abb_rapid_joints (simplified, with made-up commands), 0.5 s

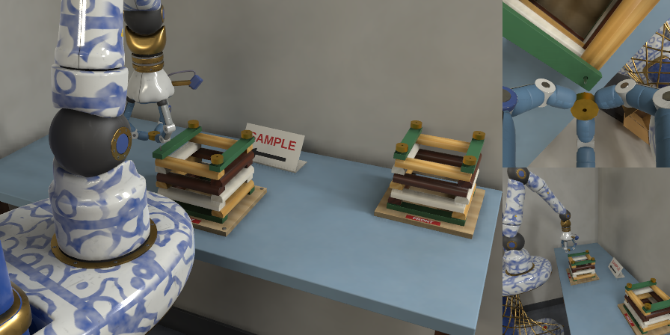R joints -14 10 20 130 -5 40 -162, 336 178 971, 0 0 -100, -94 -33 0, 20, tips 0 -19 132, 15 9 132, -16 8 132. Torso joints 563. Base. Camera -395 -641 1463, 70 55 -46, 61 -79 0
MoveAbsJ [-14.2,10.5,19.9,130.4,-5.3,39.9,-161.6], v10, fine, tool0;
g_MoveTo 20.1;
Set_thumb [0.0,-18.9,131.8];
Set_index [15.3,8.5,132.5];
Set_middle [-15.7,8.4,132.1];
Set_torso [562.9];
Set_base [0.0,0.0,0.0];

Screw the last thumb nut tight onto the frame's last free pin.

MoveAbsJ [-13.8,13.3,19.0,130.8,-7.1,36.9,-161.4], v40, fine, tool0;
g_MoveTo 4.6;
Set_thumb [0.0,-16.0,130.6];
Set_index [12.1,6.5,130.9];
Set_middle [-13.1,6.4,130.6];
Set_base [0.0,-0.2,0.0];
